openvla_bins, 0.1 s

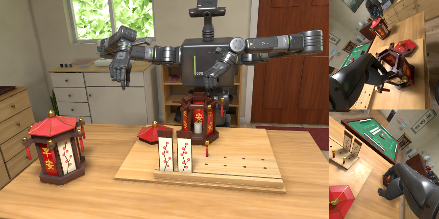R -162 -100 1093, 4 95 31, -20 31 -93, 19, tips 15 23 124, 15 71 126, 7 43 74, -10 40 66, -22 39 60. L 201 -75 1158, -3 94 33, 90 -12 42, 0, tips 15 -39 124, 16 -52 126, 7 -45 63, -10 -42 56, -22 -42 51. Base. Camera 589, -6 -93 -37

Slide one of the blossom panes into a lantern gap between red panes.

128 128 128 128 128 128 49 128 128 128 128 128 128 128 128 128 128 128 128 128 128 128 128 128 128 128 128 128 0 128 128 128 128 128 128 128 128 128 128 128 128 128 128 128 128 128 128
